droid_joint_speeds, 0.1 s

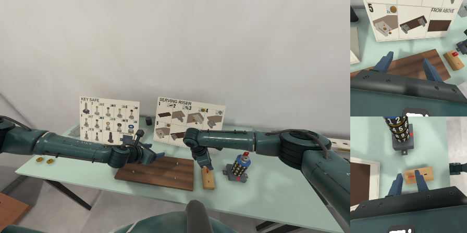R joints 76 12 -104 84 67 -99 -21, 449 -106 878, 6 -48 -87, -99 -13 1, 33. L joints 84 57 -124 122 2 -37 -91, 461 163 914, 67 -37 -64, -48 -88 1, 78. Torso joints 462. Base. Camera 115 13 1403, 79 12 -60, 15 -99 0

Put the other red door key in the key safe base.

[-0.05, -0.03, 0.03, -0.09, 0.02, 0.02, 0.06, 0.70, 0.00, 0.00, 0.00, 0.00, 0.00, 0.00, 0.00, 0.29, 0.000, 0.000, 0.000, 0.00]
